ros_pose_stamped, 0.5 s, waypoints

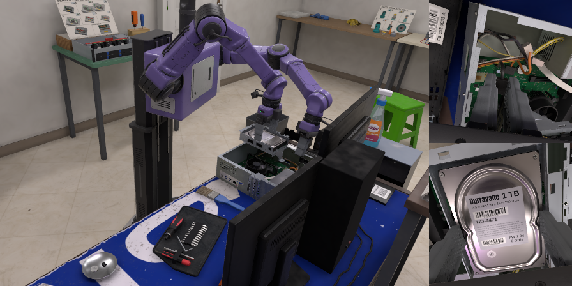R 430 -32 920, -1 0 -100, 30 95 -1, 89. L 571 -1 864, -10 -28 -95, -24 -92 30, 13. Base. Camera 706 -1216 1532, -33 81 -49, 91 42 7
right_pose: {position: {x: 0.4297, y: -0.0318, z: 0.9198}, orientation: {x: -0.151, y: -0.988, z: 0.002, w: 0.004}}
right_gripper: {position: 0.0888}
left_pose: {position: {x: 0.5710, y: -0.0005, z: 0.8636}, orientation: {x: 0.980, y: -0.128, z: -0.031, w: 0.149}}
left_gripper: {position: 0.0135}
base: {forward: 0.0000, left: 0.0000, turn_left: 0.000}

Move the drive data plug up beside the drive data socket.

right_pose: {position: {x: 0.4438, y: 0.0028, z: 0.8783}, orientation: {x: -0.151, y: -0.989, z: -0.001, w: 0.002}}
right_gripper: {position: 0.0940}
left_pose: {position: {x: 0.5711, y: -0.0005, z: 0.8645}, orientation: {x: 0.980, y: -0.128, z: -0.030, w: 0.149}}
left_gripper: {position: 0.0098}
